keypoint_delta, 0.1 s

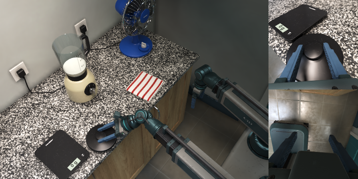R 289 1229 887, 0 100 0, 64 0 77, 80. L -216 1110 621, -86 50 -8, -9 0 100, 50. Camera 2052, -4 78 63, 100 5 0

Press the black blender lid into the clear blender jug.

R500500500 L500500500501499486498499516
